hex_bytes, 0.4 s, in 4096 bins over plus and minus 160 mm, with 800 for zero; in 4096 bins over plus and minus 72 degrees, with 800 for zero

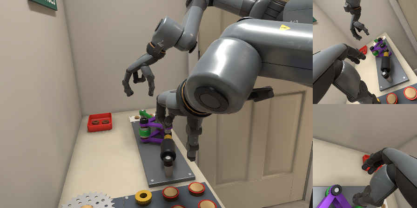R -67 206 770, 1 100 0, -95 1 31, 60, tips 16 8 123, 27 85 125, 6 85 125, -13 40 66. L 34 212 441, -12 94 31, 35 33 -87, 96, tips 17 13 122, 29 -106 123, 6 -108 124, -13 -40 67. Base. Camera 395, -2 31 95, 100 5 0

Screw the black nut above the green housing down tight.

7248776577EB8005415E6800800800800800800800800800800800800800800800800800800000800800800800800800800800800800800800800800800
